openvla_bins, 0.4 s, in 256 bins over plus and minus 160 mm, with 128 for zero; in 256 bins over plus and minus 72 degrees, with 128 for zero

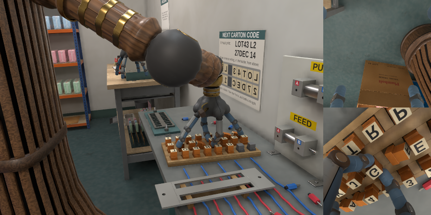R 189 126 934, 5 96 29, -30 -26 92, 17, tips 0 -20 179, 131 0 169, 0 16 176, -131 0 169. L -201 -227 1609, 5 95 30, 93 7 -37, 195, tips 0 110 179, 110 0 179, 0 -110 179, -110 0 179. Base. Camera 1271, -5 -95 -30

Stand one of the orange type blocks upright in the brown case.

128 128 128 128 128 128 29 128 125 129 128 128 128 128 132 129 129 128 128 128 128 128 128 128 128 255 128 128 128 128 128 128 128 128 128 128 128 128 128 128 128
